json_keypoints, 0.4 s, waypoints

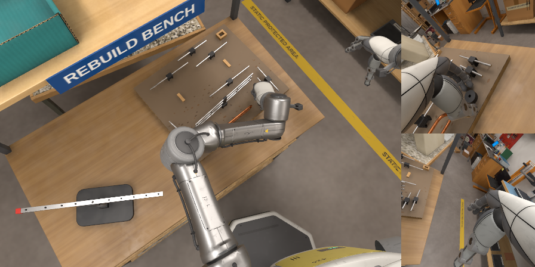R 632 -298 275, 0 0 -100, 100 0 0, 104, tips 9 -10 133, 25 112 135, 7 113 135, -11 113 131. L 675 -44 36, 0 0 -100, -100 7 0, 38, tips 14 -24 134, 25 -77 136, 7 -78 136, -11 -44 71. Base. Camera 272 295 1098, 29 -7 -95, -23 -97 0
{"right": {"points": [632.3, -298.2, 395.2, 570.2, -298.1, 275.3, 693.9, -298.2, 275.1], "thumb": [8.8, -10.0, 133.1], "index": [24.9, 112.2, 134.9], "middle": [6.5, 112.7, 135.3], "ring": [-11.4, 113.1, 131.3]}, "left": {"points": [674.5, -44.8, 155.7, 645.9, -42.4, 35.7, 703.4, -46.6, 35.8], "thumb": [14.2, -23.7, 134.0], "index": [25.5, -77.4, 135.7], "middle": [7.3, -77.6, 135.6], "ring": [-11.0, -43.7, 71.1]}, "base": [0.0, 0.0, 0.000]}

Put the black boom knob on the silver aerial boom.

{"right": {"points": [632.4, -298.2, 395.2, 570.3, -298.0, 275.3, 694.0, -298.0, 275.0]}, "left": {"points": [674.6, -45.0, 155.7, 653.4, -43.2, 35.7, 696.0, -46.2, 35.8], "thumb": [15.6, -30.5, 135.0], "index": [25.5, -67.5, 135.8], "middle": [7.2, -68.1, 135.6], "ring": [-11.0, -44.0, 70.3]}, "base": [-0.1, 0.2, 0.000]}
